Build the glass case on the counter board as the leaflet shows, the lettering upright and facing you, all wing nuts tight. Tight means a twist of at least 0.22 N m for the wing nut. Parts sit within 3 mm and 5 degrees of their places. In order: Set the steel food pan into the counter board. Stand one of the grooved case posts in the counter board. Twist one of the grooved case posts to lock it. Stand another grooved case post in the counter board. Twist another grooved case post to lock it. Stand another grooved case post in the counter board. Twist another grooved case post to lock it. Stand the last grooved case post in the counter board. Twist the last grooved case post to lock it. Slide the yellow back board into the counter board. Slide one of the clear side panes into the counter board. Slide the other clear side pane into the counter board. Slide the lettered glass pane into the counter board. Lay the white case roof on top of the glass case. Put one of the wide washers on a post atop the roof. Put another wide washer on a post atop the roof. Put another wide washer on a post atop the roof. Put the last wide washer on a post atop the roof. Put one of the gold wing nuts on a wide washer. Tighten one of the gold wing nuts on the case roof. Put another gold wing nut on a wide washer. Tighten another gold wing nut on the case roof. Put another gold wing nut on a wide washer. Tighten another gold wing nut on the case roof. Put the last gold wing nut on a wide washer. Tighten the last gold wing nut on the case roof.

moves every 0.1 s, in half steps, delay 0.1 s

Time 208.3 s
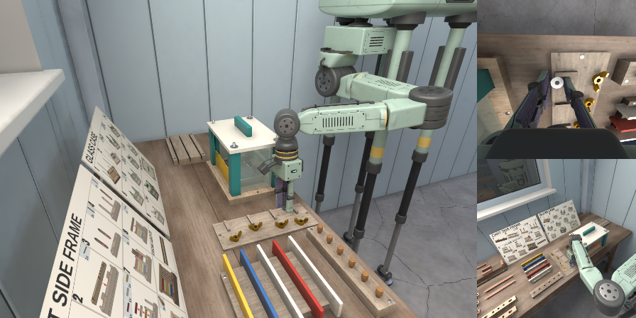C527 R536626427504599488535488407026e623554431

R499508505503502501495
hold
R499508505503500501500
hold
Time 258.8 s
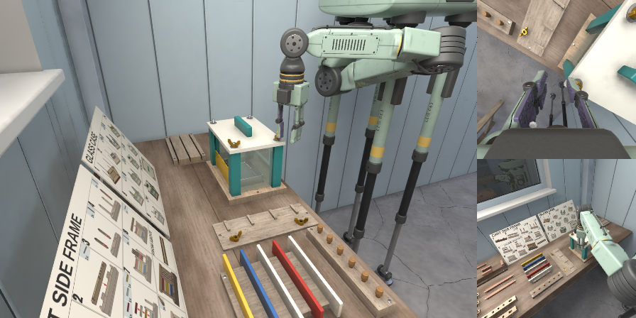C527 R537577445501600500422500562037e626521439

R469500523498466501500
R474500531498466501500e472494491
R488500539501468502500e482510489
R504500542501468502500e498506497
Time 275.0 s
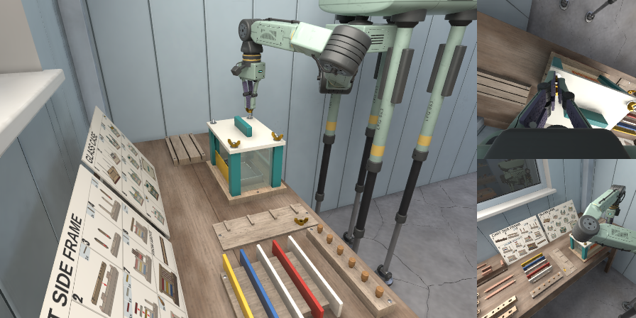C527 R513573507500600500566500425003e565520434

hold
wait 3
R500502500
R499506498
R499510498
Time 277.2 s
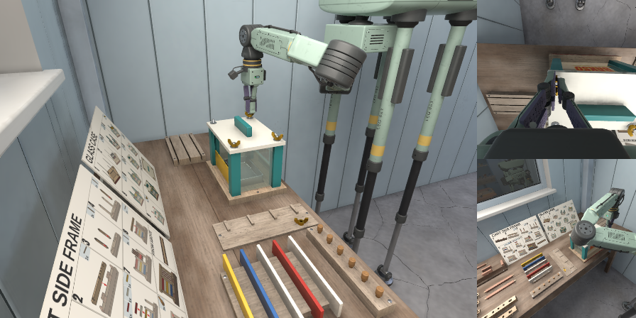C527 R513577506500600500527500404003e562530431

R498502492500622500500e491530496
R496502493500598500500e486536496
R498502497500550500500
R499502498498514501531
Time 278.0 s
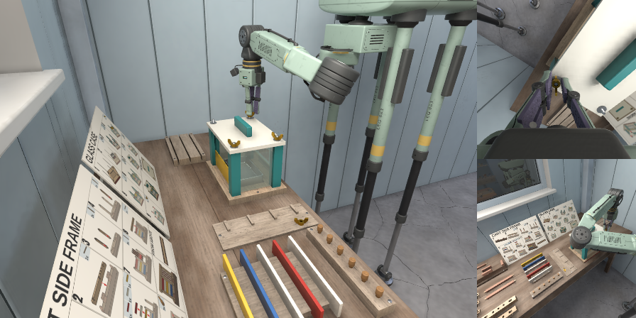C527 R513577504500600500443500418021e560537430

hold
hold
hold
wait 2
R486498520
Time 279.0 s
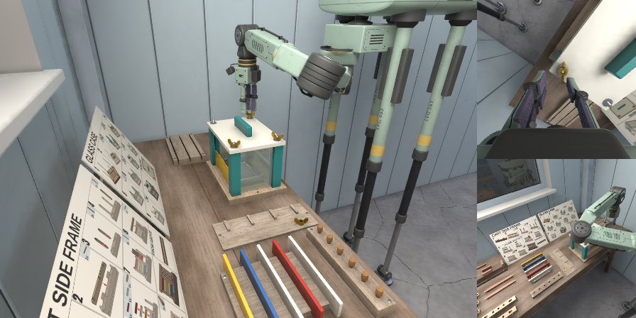C527 R509577512500600500448500415037e553535434

R516500532503468501500
R524500518503468501500
R529500502500468500500
R530500492500468500500e530482492
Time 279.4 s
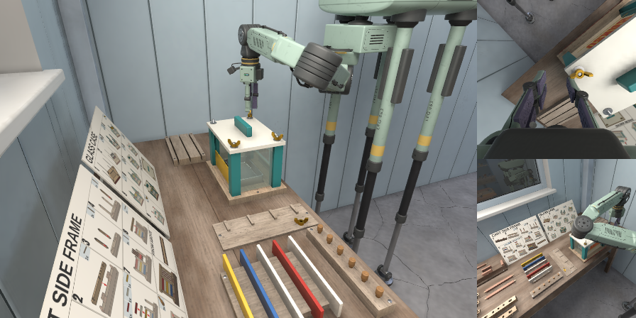C527 R512577517500600500467500406037e550529436

R531500489500468500500e535482489
R520498479500466500500e540488486
R507500468502466499500e542496485
R493500460502466499500
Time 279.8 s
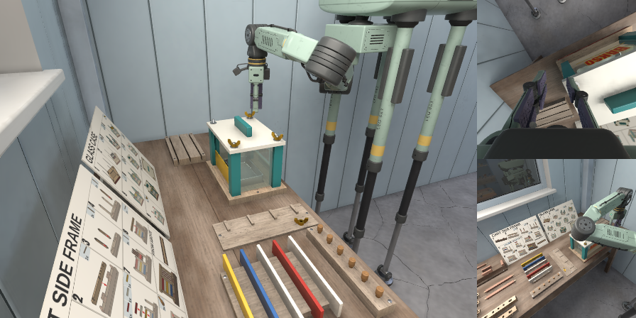C527 R517577514499600500493500400037e557526434

R484500461499468498500
R471500470499468498500
R462500483500468500500
R455500489498466501500e490478511
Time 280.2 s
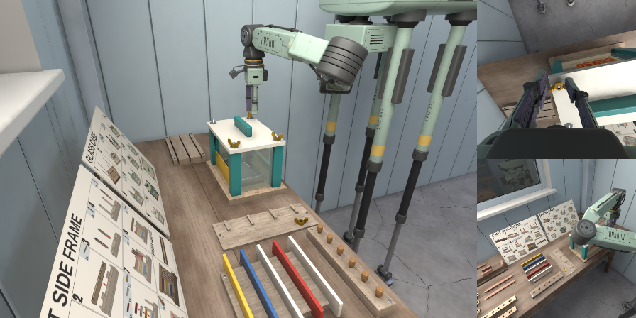C527 R514577507501600501517501401036e564526432

R454500492498466501500e485476514
R462500506498468501500e477478516
R468500521500468500500
R474500531501468502500e462494518
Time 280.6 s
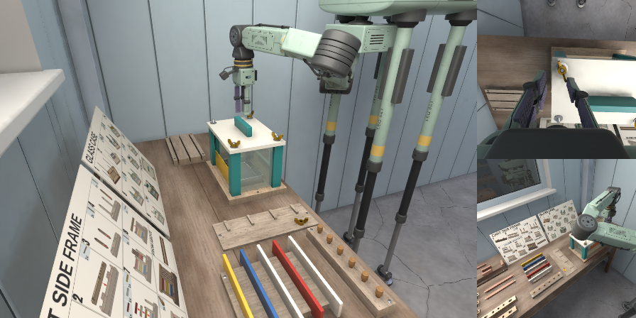C527 R505577507501600500540500408037e560522435

R482500533501468502500e460508514
R499500531501468502500e474504511
R516500523500468500500
R526500522500468500500
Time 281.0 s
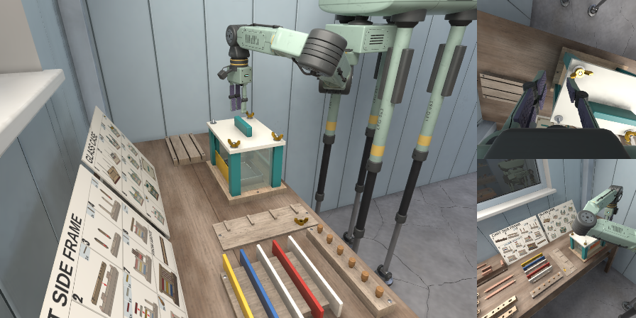C527 R503577513500600500561500421037e553522438

R526500517500468500500e498498501
R530500503500468500500e504516491
R530500487500468500500e523512484
R529500474500466500500
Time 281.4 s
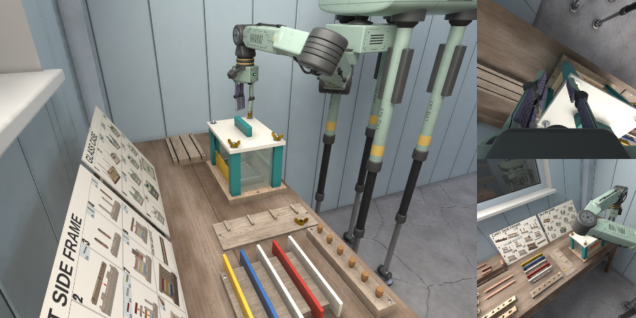C527 R508577515500600500577500437037e553521438

R522500466500468500500
R507500461501468497500
R494500457501468497500
R484500456499466498500
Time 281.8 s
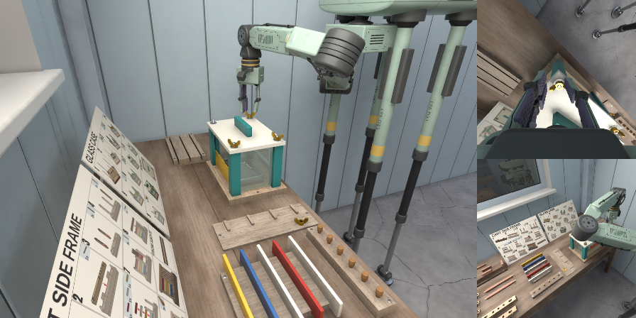C527 R511577508500600501590500457036e562522434

R479500459498468501500e526490497
R470500469498468501500
R468500484500470500500e488502503
R475500494500480500500e482508501
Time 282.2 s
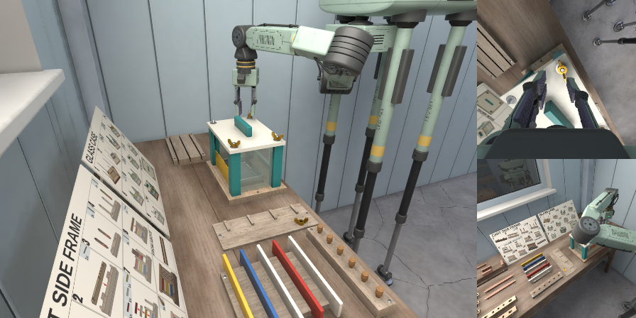C527 R507577501500600500598500480037e567520433

hold
R497500499
hold
hold
hold
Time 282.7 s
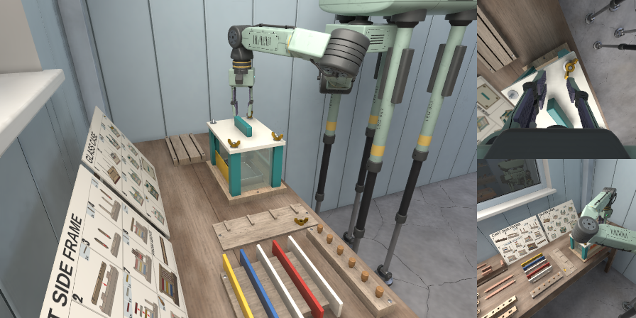C527 R504577500500600500599500485037e565522433

R484500505500486500500
R473500509500474500500
R473500518500468500500e469498511
R487500526500468500500e467512507
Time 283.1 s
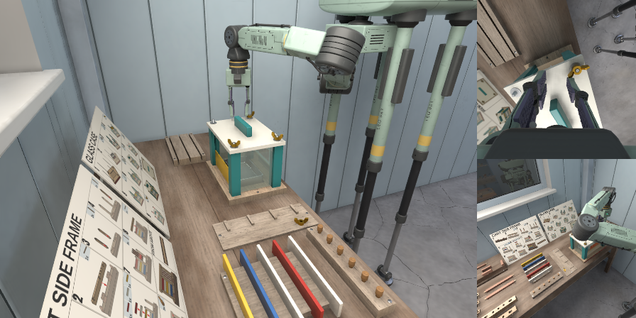C527 R501577501501600500600499497037e562520434

R498500532501468502500e473506509
R502500531499466503500e481492511
R515502526500466500500e489500504
R529502518500466500500e497514495
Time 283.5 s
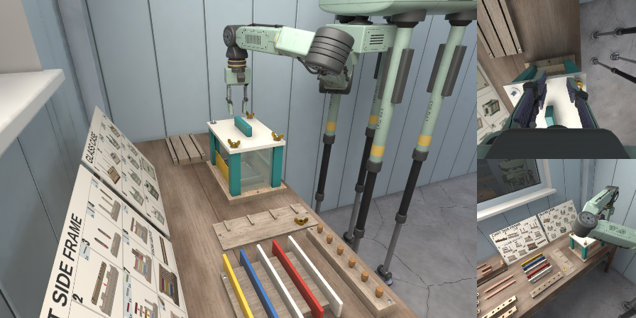C527 R500577507500600500598500518037e557521436

R537500508500468500500e513510490
R538500498500468500500e528496488
R537500483502468499500e541492488
R531500470502468499500
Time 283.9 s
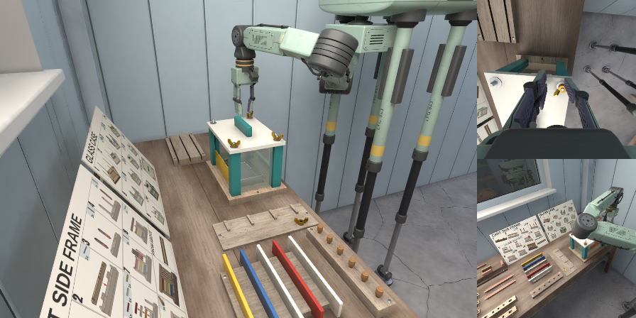C527 R508577509499600500590501544035e559522435

R526500462502468499500
R522500459499468498500
R508500458499468498500
R491500461499468498500
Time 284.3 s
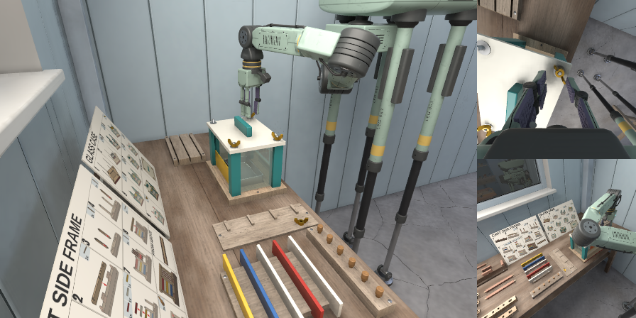C527 R513577501500600500577500564037e570521432

R478500466500468500500e517486502
R473500474500468500500e505484504
R471500489498466501500e483500503
R471500505498466501500e464514502
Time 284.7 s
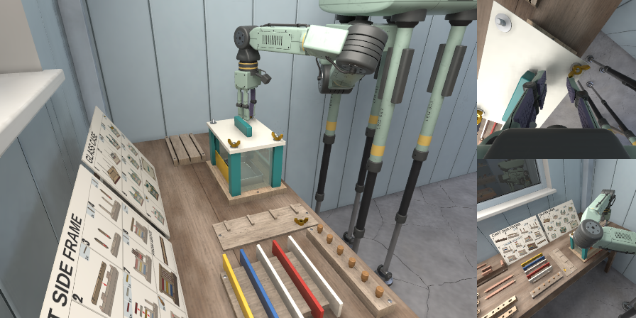C527 R509577495500600500560499580037e574519432

R471500514500468500500e466504506
R474500520500468500500e469492511
R488500528500468500500e470500508
R503500533500468500500e472510504
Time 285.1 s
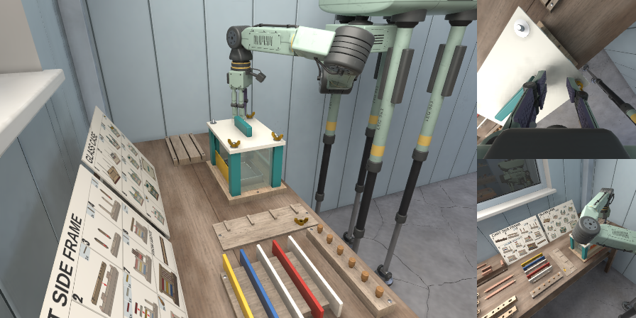C527 R503577497500600500539500592037e567520433

R516500535500468500500e481502504
R524500533500466500500e494490506
R534500522500466500500e507500496
R542500508500468500500e518516487
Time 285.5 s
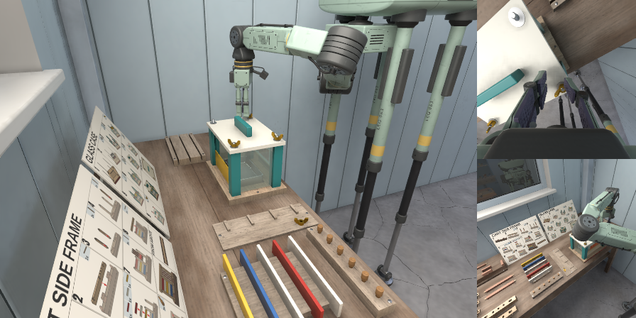C527 R507577504500600500516500599035e563520434

R542500496500468500500e528516484
R538500490502470499500e535504489
R520500486502482499500
R505502488
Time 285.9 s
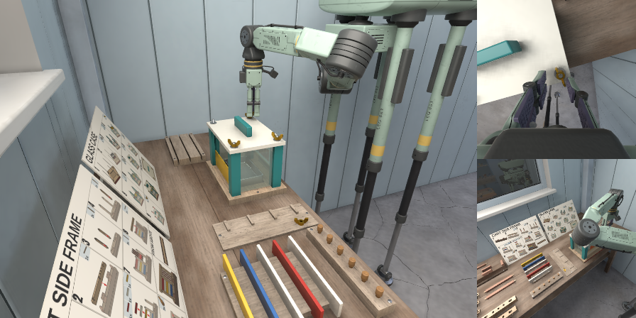C527 R514577504500600500496500600037e569522432

R493504504
R488504519
R490502519498500501500
hold
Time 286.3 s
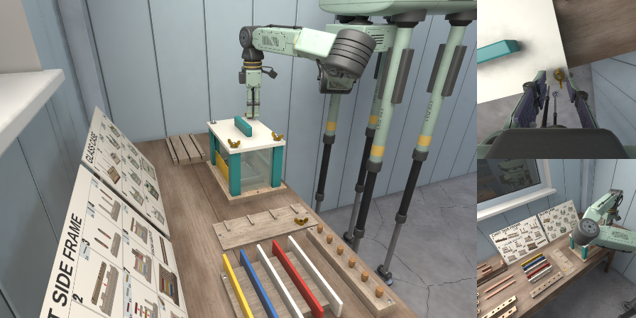C527 R513578505500600500493500600037e568522432

hold
R500500500500500500471
hold
hold
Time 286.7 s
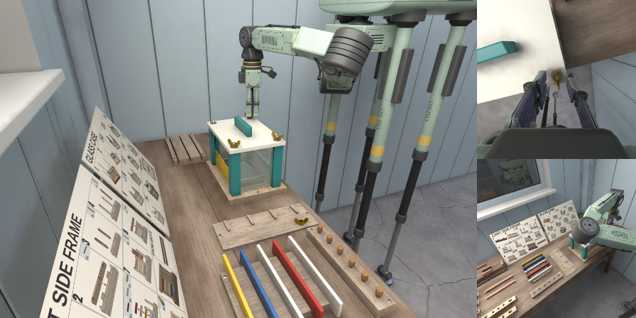C527 R513578506500600500493500600034e567521433

hold
hold
hold
hold
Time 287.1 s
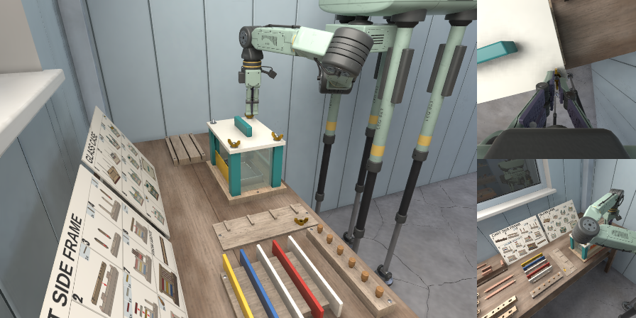C527 R513578506500600500493500600006e566521433

hold
R499500498500538500494
R500500496500578500500e485542490
R499500494500596500500
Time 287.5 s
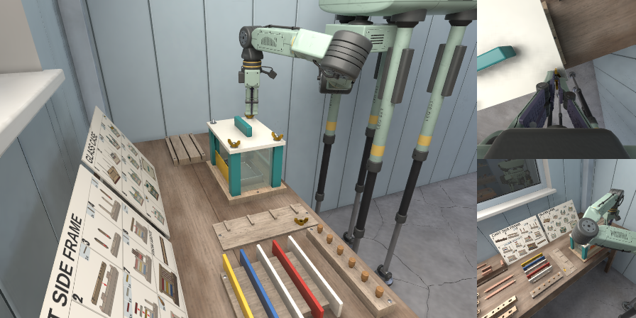C527 R513578505500600500511500599004e566523432

R499500494500596500500
R497500495500598500500e486532496
R497500495500594500500e497504499
R495500496498578501500
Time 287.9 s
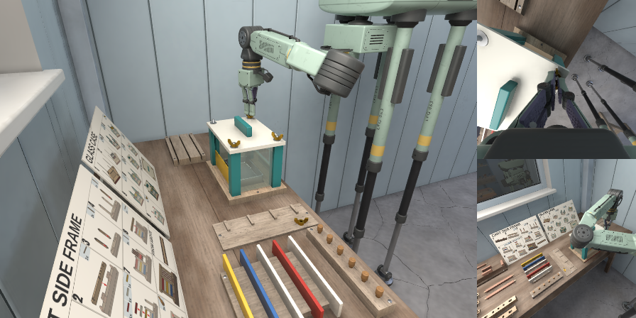C527 R512578504500600501572499569003e562533431

R496500498498566501500e493512500
R496500498500560500500e503492501
R496500498500556500500e505486501
R496500498500556500500
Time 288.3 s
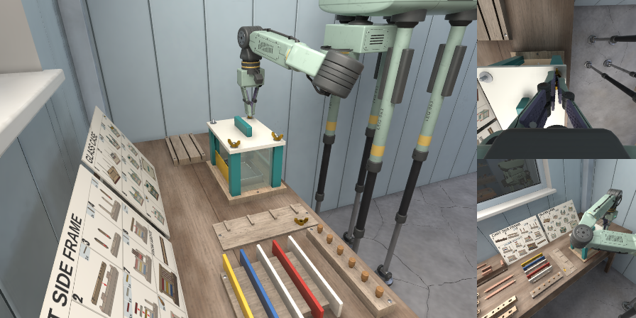C527 R512578504500600500596500527003e562533431

R496500498500556500500e498500501
R496500498498558501500e504486502
R497500499498558501500
R497500499500556500500e492516498
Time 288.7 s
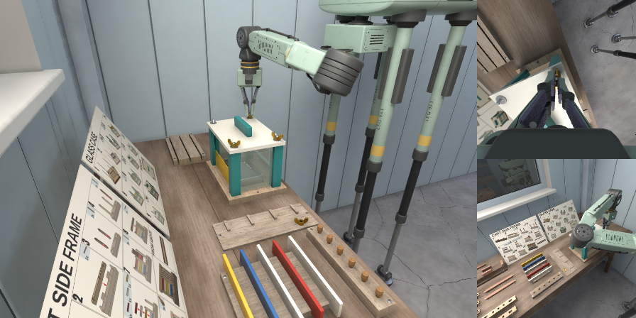C527 R511578504500600500599500487003e562532431

R497500499500558500500e497500499
R497500499500556500500e504486502
R497500499500556500500
R497500499500558500500e496502500
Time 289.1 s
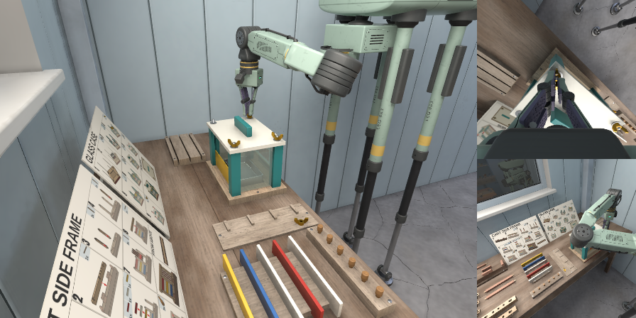C527 R511578504500600500585500448003e561533431

R497500499500558500500e504484502
R498500501500558500500
R498500501500554500500e493510500
R498500501500542500500
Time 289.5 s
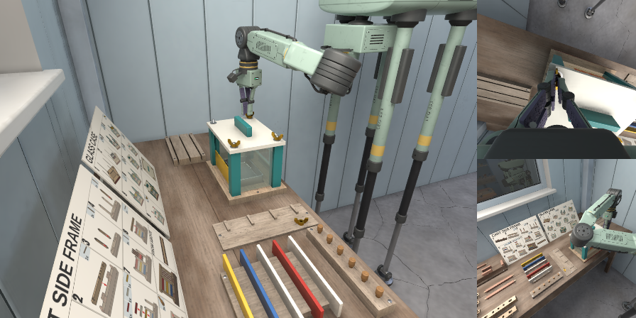C527 R510578505500600500561500421003e561532431

R499500498500486500500
R501500497500470500500
hold
hold
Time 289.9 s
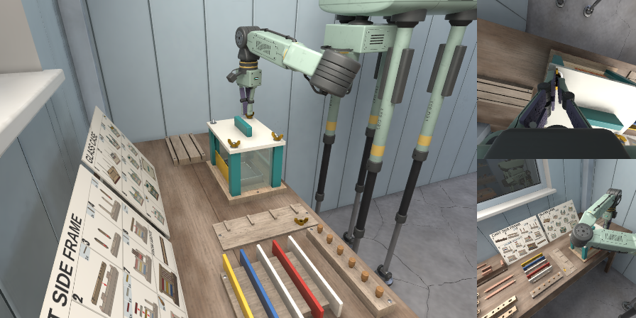C527 R510578505500600500558500418003e560533431

hold
R499496498500512500500
R499496498498526501500
R499496498498532501500e501492502
R499496498498532501500e509472504
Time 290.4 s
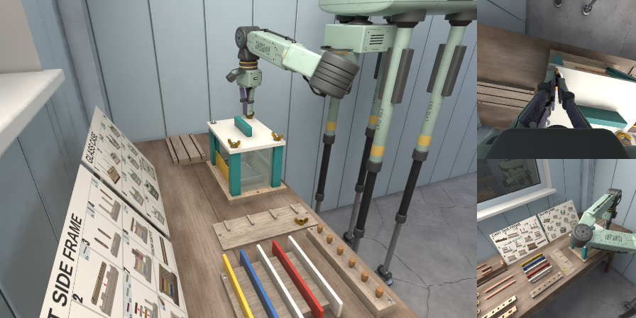C527 R510578505500600500551500414003e559534431

R499496498498520501500
R499496498498508501500
hold
hold
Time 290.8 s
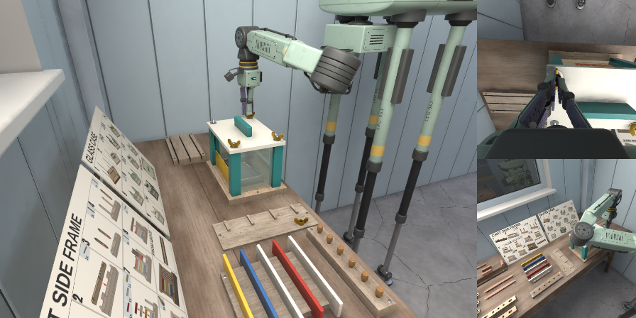C527 R510578505501600500538500408003e560531432

R499496498500514500500
R499496498500524500500e497504499
R499496498498520501500
hold
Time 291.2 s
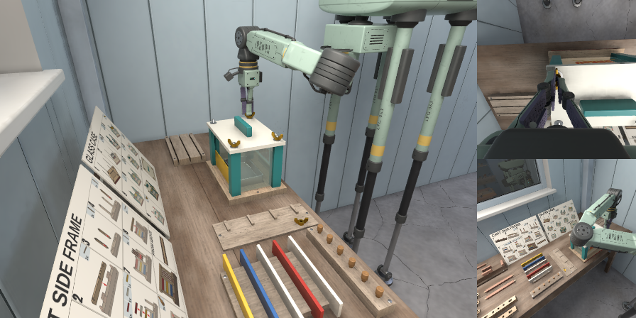C527 R510578505500600500529500404003e560532431

hold
R500500500500500500500
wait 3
R500500500500500500514
R500500500500500500510
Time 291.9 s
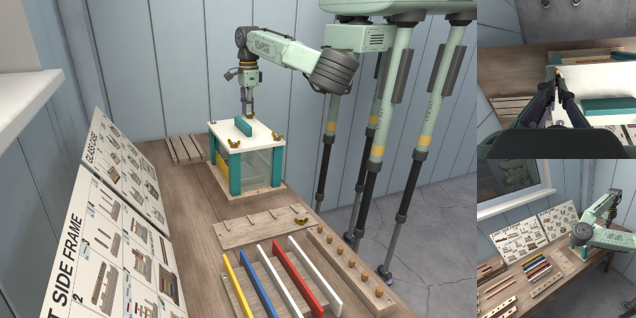C527 R510578505501600500528500404003e560532432

hold
hold
hold
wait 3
R500494500500502500500
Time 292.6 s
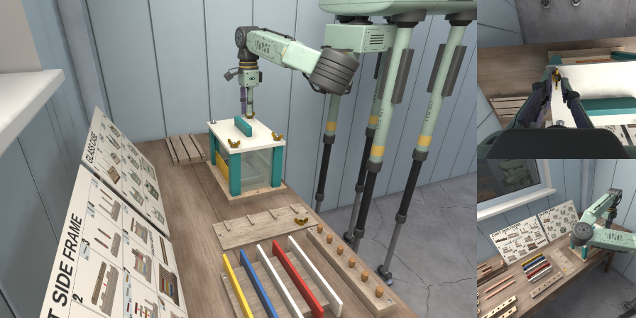C527 R510578505501600500528500404016e560532432

R500490500
hold
hold
hold
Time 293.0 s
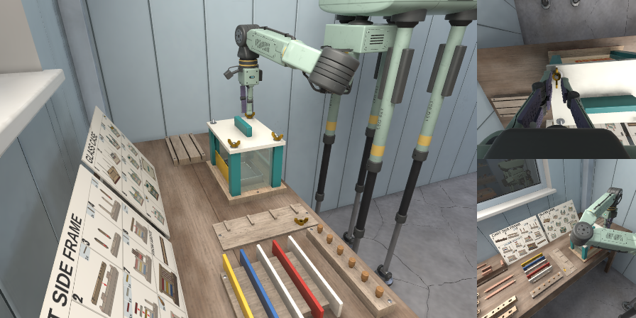C527 R510577505501600500527500404016e559531432

R500478496500498500500
R504458486501490502500
R516458451500464500500e560474488
R528470417500436500500e601478478
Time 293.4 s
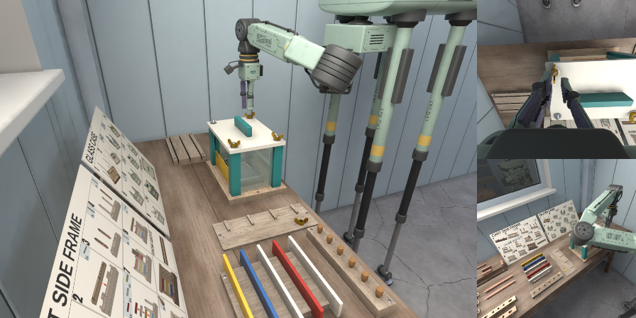C527 R510571503500600500532500405016e561530432

R535478397500418500500e622486480
R536482391500412500500e625488488
R535484389499412498500e623488496
R537488388499412498500e614488505
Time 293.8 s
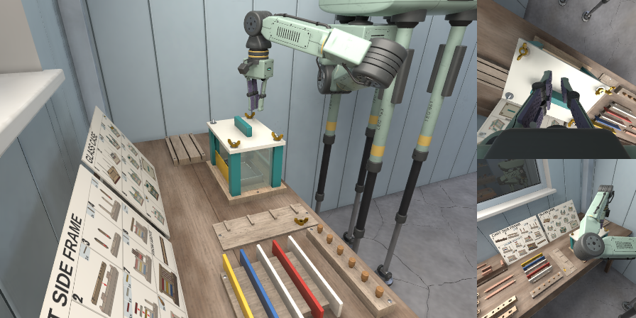C527 R518567482500600500579501439016e585527428

R539494387499410498500e608490511
R536498391498412501500e595490516
R536500391497412499500e587490521
R537502388497412499500e576488523
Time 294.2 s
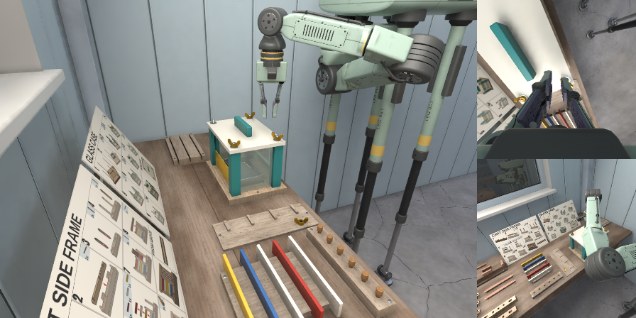C527 R526566459499600500600501499016e607525430

R536510391499414498500e564490523
R533524398500416500500e552494521
R529550414498422501500e540506514
R523572429497430499500e530514508
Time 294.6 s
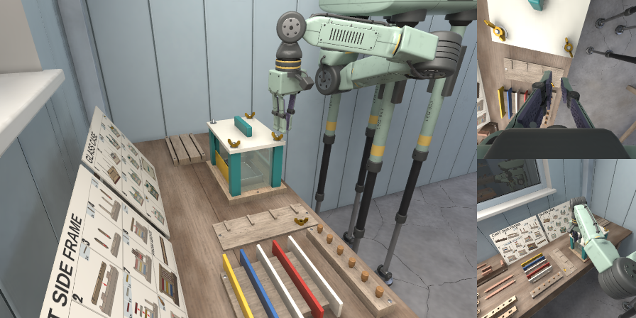C527 R533569436500600501581500558016e621524435

R522588434497432499500e524524502
R520594435498434501500e521528500
R520596435498434501500e517532497
R518596436498434501500e511534496
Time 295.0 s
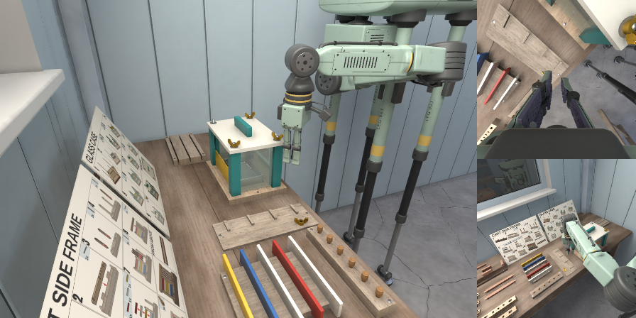C527 R538587422500600500543500590016e627528436

R519596438498434501500e506536494
R519594441498438501500e503538494
R512578461498460501500e500536493
R503562482498480501500e499530494
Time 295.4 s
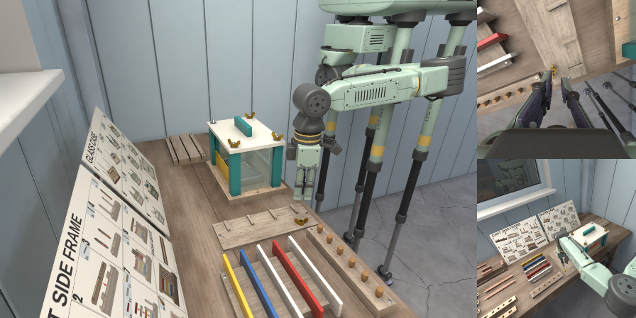C527 R543607410500600500499500600016e629536435

R498536497
hold
R498500501
hold
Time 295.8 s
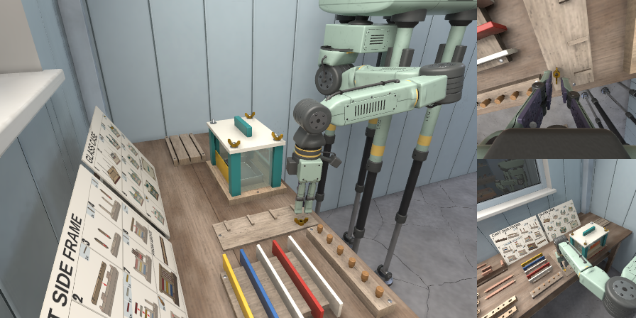C527 R543613408500600500494500600016e629540434

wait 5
R500504500
hold
R500504500
hold
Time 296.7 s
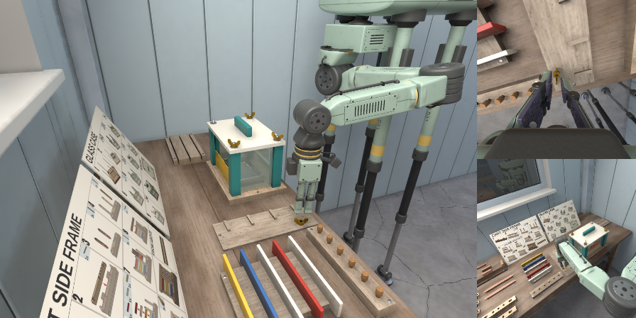C527 R543614408500600499494501600016e629540434

hold
R497512499
R496526500502502499500
R496538500
R497540499500502500500
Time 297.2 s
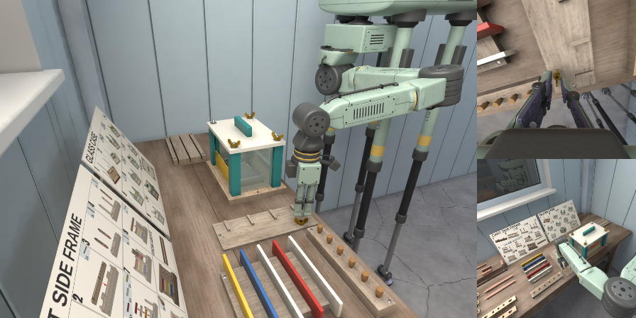C527 R543616408500600500495500600016e628542434

R500532500
R500520500
hold
R500504500
